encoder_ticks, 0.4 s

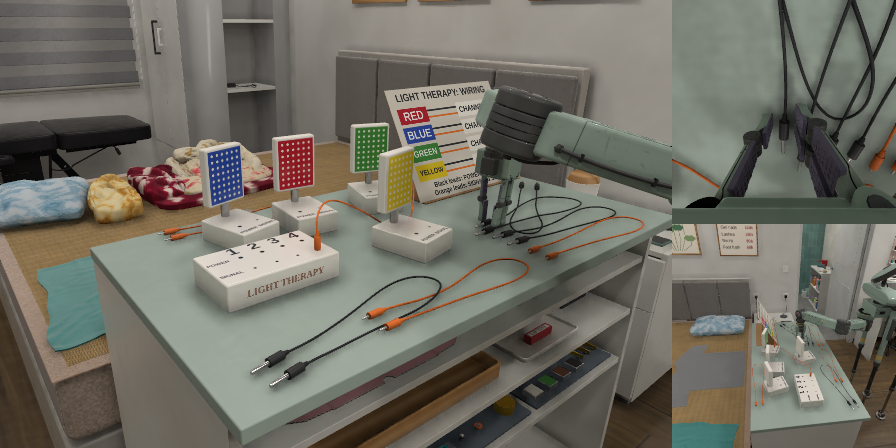R joints -42 105 93 100 77 88 27, 731 -63 862, -1 5 -100, -99 -11 0, 28. Torso joints 619. Base. Camera 51 897 1272, 74 -57 -36, -61 -80 1
1570,3246,3102,3186,2921,3044,2353,28,619,0,0,2048

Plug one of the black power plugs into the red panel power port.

1570,3243,3105,3188,2924,3041,2352,0,619,0,0,2048
